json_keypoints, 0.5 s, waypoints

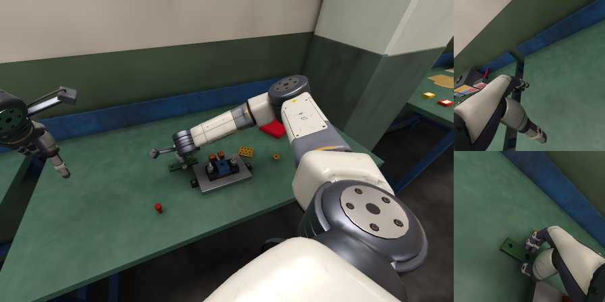R 605 -316 15, 2 -1 -100, 92 -40 2, 24, tips 16 28 124, 24 67 125, 6 67 125, -10 42 56, -22 42 51. L 625 -2 253, 0 0 -100, -100 0 0, 96, tips 15 12 123, 21 -106 124, 4 -106 125, -13 -107 122, -28 -104 102. Base. Head -46 43. Camera 107 -60 581, 51 -53 -68, -72 -69 0
{"right": {"points": [602.5, -315.8, 135.0, 584.5, -307.6, 14.6, 625.2, -325.3, 15.5], "thumb": [15.6, 27.9, 123.6], "index": [23.5, 67.1, 125.0], "middle": [6.2, 67.3, 124.7], "ring": [-10.0, 42.1, 56.3], "little": [-21.7, 41.5, 51.3]}, "left": {"points": [624.7, -2.5, 372.8, 566.7, -2.5, 252.8, 682.7, -2.4, 252.8], "thumb": [15.1, 12.0, 123.1], "index": [21.1, -105.7, 124.2], "middle": [4.0, -106.2, 125.3], "ring": [-12.5, -106.9, 121.6], "little": [-28.1, -104.4, 102.2]}, "base": [0.0, 0.0, 0.000], "head": [-0.803, 0.752]}

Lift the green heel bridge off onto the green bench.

{"right": {"points": [602.4, -315.5, 132.9, 580.6, -305.7, 12.4, 628.6, -326.7, 13.4], "thumb": [15.5, 23.0, 124.1], "index": [23.6, 72.1, 125.1], "middle": [6.4, 72.4, 125.0], "ring": [-10.5, 41.7, 56.8], "little": [-21.2, 41.1, 51.6]}, "left": {"points": [625.0, -2.1, 372.6, 566.9, -2.2, 252.6, 682.9, -2.1, 252.6]}, "head": [-0.803, 0.751]}
